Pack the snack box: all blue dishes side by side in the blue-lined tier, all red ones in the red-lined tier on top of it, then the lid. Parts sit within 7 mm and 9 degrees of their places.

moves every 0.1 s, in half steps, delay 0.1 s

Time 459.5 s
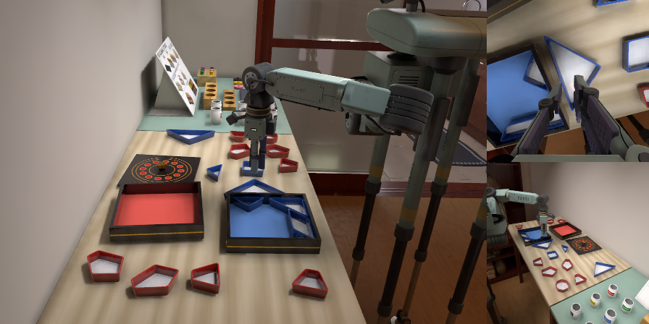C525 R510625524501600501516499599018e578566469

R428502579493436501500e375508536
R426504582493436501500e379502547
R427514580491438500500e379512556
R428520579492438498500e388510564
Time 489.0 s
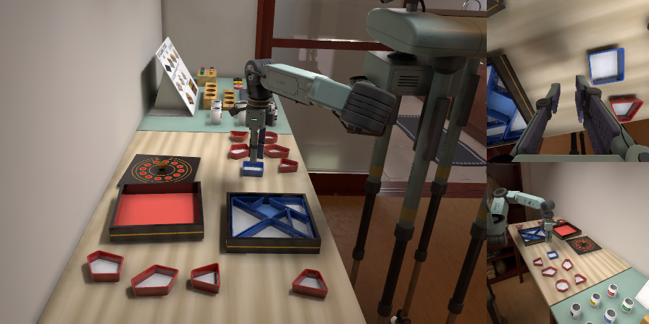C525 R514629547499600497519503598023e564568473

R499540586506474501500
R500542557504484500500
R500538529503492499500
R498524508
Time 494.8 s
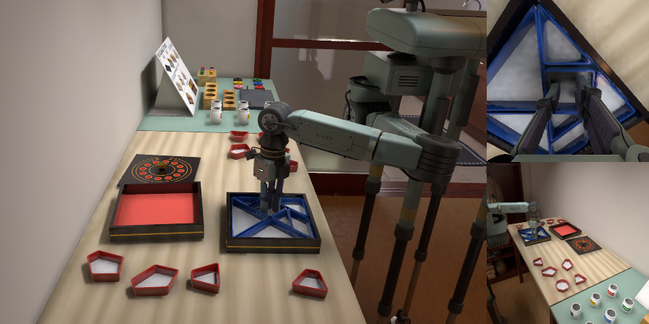C525 R523644494500600500569500573023e607591462

R500498500
R500484500
R500462500
R498434499
R489420495500498500500
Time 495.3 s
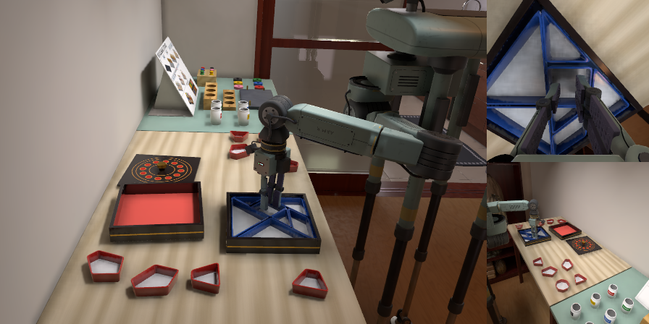C525 R523638494500600500569500573023e607589463

R455432479500490500500
R420460462500480500505
R399484452500468500500
R395496451500460500500
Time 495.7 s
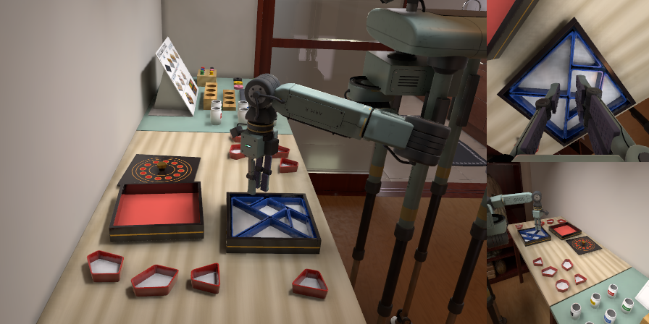C525 R511626489500600500561500579026e599581463

R393500450500456500500
R397502451499456502500
R393502450497454501500
R397502451497456501500
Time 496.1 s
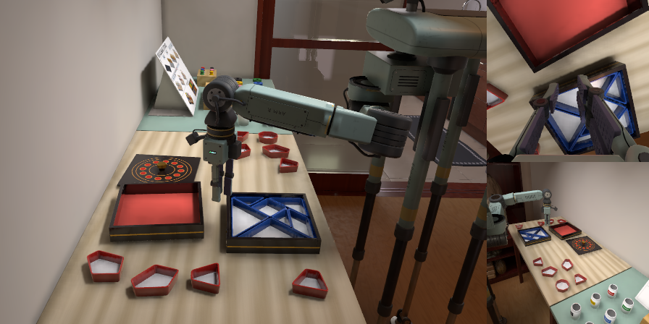C525 R485625477501600501528499596028e574578467

R397504451497456501500
R398508450497456501500
R401516451496460503500
R411526458498468504500
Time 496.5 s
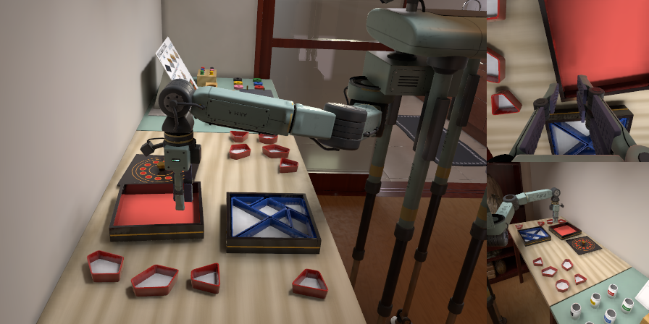C525 R464627467501600501497499600028e552579475

R442534473498480504500
R470534484497490501500
R488522492
hold
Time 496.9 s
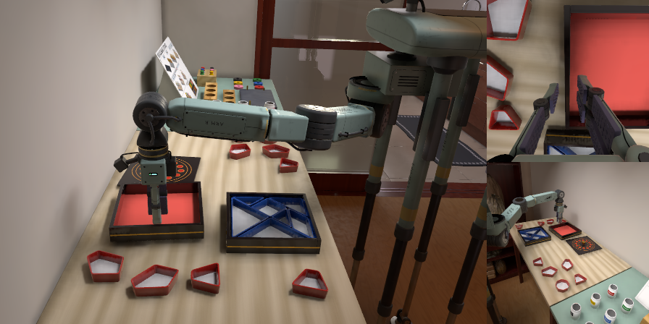C525 R455633464501600501488499599028e543582480

hold
hold
R499510497499500502500
R499518497
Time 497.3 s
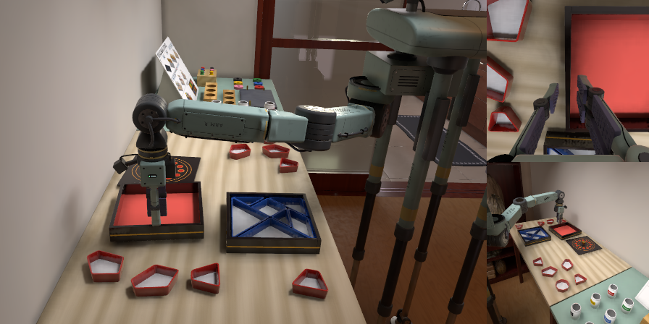C525 R455633464500600500488500599028e543582480

R501528498499500502500
R500532500
R500534500
R500532500
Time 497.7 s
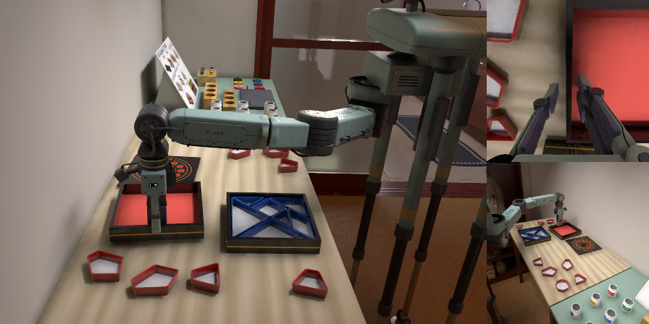C525 R455640463499600500488500599028e544586478

R500524500
R500514500
R500508500
hold
